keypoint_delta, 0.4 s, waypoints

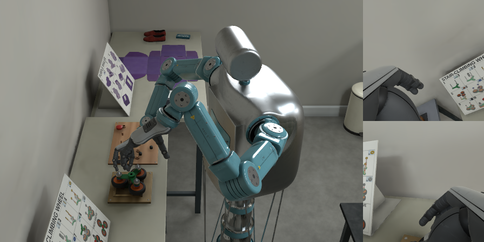R -243 1322 1530, -2 67 -74, -100 -1 2, 19, tips 16 23 125, 15 71 126, 7 43 74. L -95 845 1016, 0 100 0, 96 0 29, 96, tips 15 12 123, 21 -106 124, 4 -106 125. Base. Camera 1437, 0 58 82, 100 0 0

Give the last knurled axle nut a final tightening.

R453506507557501519551501494t501500500i500500500m500500500 L500500500 B500500500
